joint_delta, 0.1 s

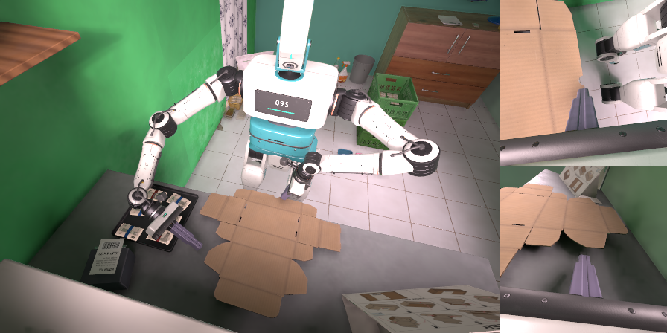R joints 68 40 -82 54 -32 61 -106, 612 -148 45, 17 88 -45, 98 -9 20, 0. L joints 100 41 -121 134 -99 51 4, 286 82 1, -5 -28 -96, -100 -2 6, 0. Torso joints 311. Base. Camera 906 124 878, -63 -20 -75, -32 95 2

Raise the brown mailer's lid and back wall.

R500500500499500500500500 L500498498498500499500501 B500500500
